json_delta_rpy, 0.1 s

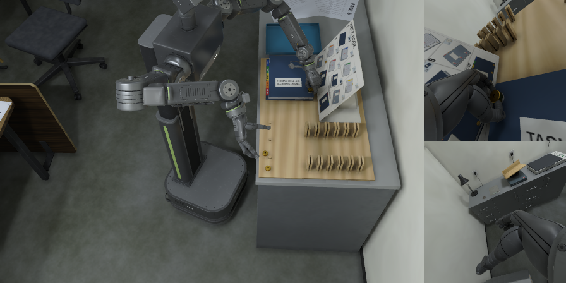R 496 -344 516, 83 20 -53, -4 -91 -41, 81, tips 13 -10 103, 18 89 104, 3 90 105, -11 90 102, -24 88 86. L 488 333 46, 1 -1 -100, -81 59 -2, 11, tips 14 -23 91, 15 -56 93, 5 -37 61, -9 -33 55, -18 -33 49. Base. Camera 765 -1049 1624, -31 48 -82, 89 44 -8

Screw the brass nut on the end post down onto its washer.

{"left": {"position": {"x": -0.1, "y": 0.3, "z": -0.1}, "rotation": {"roll": 0.2, "pitch": -0.1, "yaw": -3.2}, "grip": 0.00, "thumb": {"thumb_x": 0.3, "thumb_y": -1.0, "thumb_z": -1.3}, "index": {"index_x": 0.4, "index_y": 3.3, "index_z": -2.3}, "middle": {"middle_x": 0.0, "middle_y": 0.1, "middle_z": -1.3}, "ring": {"ring_x": 0.0, "ring_y": -0.5, "ring_z": -1.2}}}
